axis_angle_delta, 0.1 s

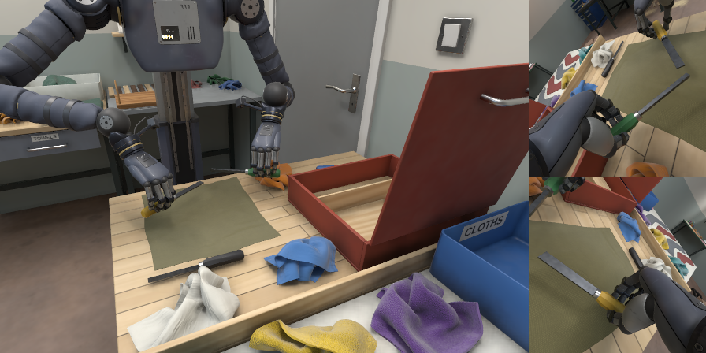R 418 -143 864, 0 0 -100, 81 58 0, 18, tips 16 29 124, 21 62 126, 5 62 125, -12 61 122, -28 58 109. L 397 141 888, 0 0 -100, -78 63 0, 17, tips 16 -31 123, 20 -64 125, 4 -62 125, -12 -61 121, -28 -60 109. Base. Camera 1165 -195 1304, -81 37 -46, 41 91 1

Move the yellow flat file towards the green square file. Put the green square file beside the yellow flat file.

right position: -0.9 1.0 -0.2; rotation: 0.00 0.01 -1.00 7.3; gripper: 0.3; thumb: 0.0 2.2 -0.8; index: -0.1 -1.4 -0.5; middle: 0.0 -0.6 -0.2; ring: 0.0 -0.3 -0.1; little: 0.0 0.0 0.0
left position: -0.1 0.1 0.0; rotation: -0.01 0.00 1.00 8.0; gripper: 0.2; thumb: 0.0 -2.9 -1.2; index: 0.0 1.9 -0.7; middle: 0.0 1.0 -0.4; ring: 0.0 0.3 -0.1; little: 0.0 -0.1 0.0
base: 0.0 0.0 0.0
